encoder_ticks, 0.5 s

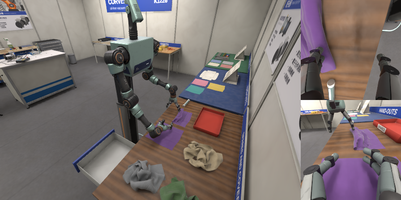R joints 10 -3 36 75 -75 -42, 364 15 850, 0 95 -31, 100 0 0, 60, tips 0 -39 146, 12 37 146, -12 37 146. L joints -21 6 99 5 -74 1, 306 268 836, 7 0 -100, -100 0 -7, 126, tips 0 75 145, 12 -75 146, -12 -75 146. Torso joints 923. Base. Camera 744 -845 1716, -46 70 -55, 84 54 -2
2164,2015,2460,2900,1189,1574,60,0,-39,146,12,37,146,-12,37,146,1814,2113,3175,2108,1203,2062,126,0,75,145,12,-75,146,-12,-75,146,923,0,0,2048

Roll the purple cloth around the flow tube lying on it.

2164,2015,2460,2899,1189,1574,60,0,-39,146,12,38,146,-12,37,146,1839,2110,3151,2107,1191,2059,126,0,75,146,12,-73,146,-12,-72,148,922,0,0,2048
